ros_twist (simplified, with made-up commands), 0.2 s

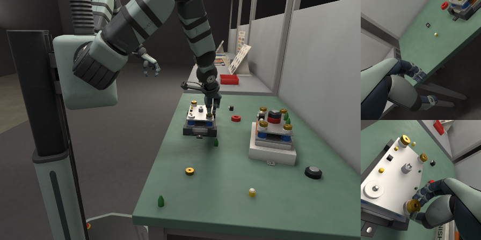R 477 -121 941, 0 0 -100, 74 67 0, 16, tips 8 26 103, 22 55 105, 5 54 104, -9 36 46. L 374 389 1015, 0 -1 -100, -94 34 0, 37, tips 12 -15 105, 20 -64 105, 5 -64 105, -8 -34 55. Base. Camera 53 -863 1248, 34 86 -37, 93 -37 1

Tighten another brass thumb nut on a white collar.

right_twist: {linear: {x: -0.001, y: -0.002, z: -0.003}, angular: {x: 0.00, y: -0.01, z: -0.53}}
right_gripper: {position: 0.000}
right_thumb: {thumb_x: 0.000, thumb_y: 0.000, thumb_z: 0.000}
right_index: {index_x: -0.002, index_y: -0.007, index_z: -0.004}
right_middle: {middle_x: 0.000, middle_y: 0.000, middle_z: 0.000}
right_ring: {ring_x: 0.000, ring_y: 0.000, ring_z: 0.000}
left_twist: {linear: {x: -0.001, y: -0.002, z: 0.001}, angular: {x: 0.00, y: 0.00, z: 0.00}}
left_gripper: {position: 0.037}
left_thumb: {thumb_x: 0.000, thumb_y: 0.000, thumb_z: 0.000}
left_index: {index_x: 0.000, index_y: 0.000, index_z: 0.000}
left_middle: {middle_x: 0.000, middle_y: 0.000, middle_z: 0.000}
left_ring: {ring_x: 0.000, ring_y: 0.000, ring_z: 0.000}
cmd_vel: {linear: {x: 0.000, y: 0.000}, angular: {z: 0.00}}
